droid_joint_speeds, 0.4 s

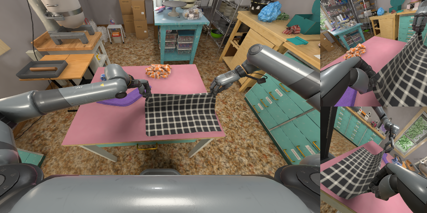R joints 47 76 -45 86 125 -79 -79, 546 -327 244, -1 7 -100, -4 100 7, 0, tips 13 48 120, 24 52 123, 6 58 125, -13 50 121. L joints 53 68 -64 124 62 -48 58, 527 72 239, -21 -29 -93, -93 36 9, 0, tips 15 -47 120, 24 -54 125, 6 -57 125, -13 -50 121. Torso joints 640. Base. Head 0 54. Camera 123 0 701, 58 0 -81, 0 -100 0

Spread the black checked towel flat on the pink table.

[0.04, -0.19, -0.02, -0.26, -0.06, -0.01, -0.05, 1.00, 0.000, 0.000, 0.000, 0.000, 0.000, 0.000, 0.000, 0.000, 0.000, 0.000, 0.000, 0.000, -0.08, -0.13, -0.04, -0.11, -0.39, -0.01, 0.25, 1.00, 0.000, 0.000, 0.000, 0.000, 0.000, 0.000, 0.000, 0.000, 0.000, 0.000, 0.000, 0.000, 0.000, 0.000, 0.000, 0.000, 0.00, 0.00]
